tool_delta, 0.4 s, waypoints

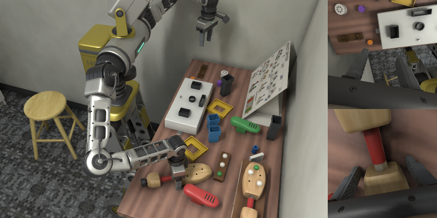R 42 1022 636, 1 100 -1, -21 1 98, 83. L 195 724 1201, 0 100 0, -65 0 -76, 50. Base. Camera 1037, 0 70 71, 100 1 0

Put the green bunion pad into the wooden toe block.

R495498444500500499500 L500500500 B500500500
